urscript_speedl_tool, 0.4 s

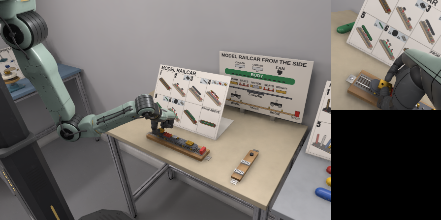R -96 670 950, -13 98 12, 64 -1 77, 7, tips 22 37 129, 24 71 131, 8 54 76, -13 52 67. Base. Camera 723, -6 51 86, 99 12 0

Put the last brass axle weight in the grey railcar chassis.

speedl(in_tool([-0.001, 0.001, 0.017, 0.02, 0.17, -0.03]), a=5)
rq_move(255)
set_thumb([0.000, 0.000, 0.000])
set_index([0.000, 0.000, 0.000])
set_middle([0.000, 0.000, 0.000])
set_ring([0.000, 0.000, 0.000])
set_base([0.000, 0.000, 0.000])
